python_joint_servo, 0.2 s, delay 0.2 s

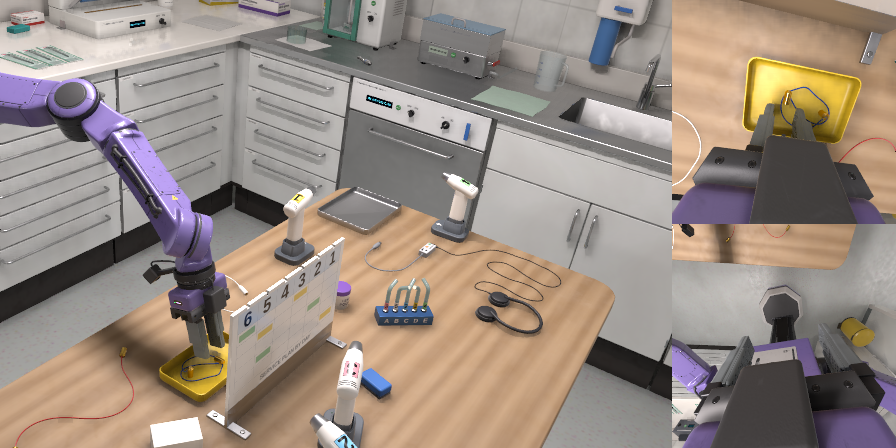R joints 156 27 73 87 95 139 -172, 349 -86 493, 0 0 -100, 0 -100 0, 94. L joints 96 16 54 51 -49 -63 34, 700 164 29, 25 -6 -97, -23 -97 0, 29. Torso joints 762. Camera 1126 -683 813, -23 85 -48, 94 32 12
right.servo_j([2.729, 0.464, 1.277, 1.525, 1.658, 2.422, -2.994])
right.gripper.move(0.094)
left.servo_j([1.682, 0.271, 0.936, 0.888, -0.860, -1.097, 0.586])
left.gripper.move(0.029)
torso.move(0.762)

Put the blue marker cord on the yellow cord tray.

right.servo_j([2.730, 0.464, 1.278, 1.526, 1.658, 2.422, -2.993])
left.servo_j([1.781, 0.303, 0.930, 0.963, -0.820, -1.157, 0.624])
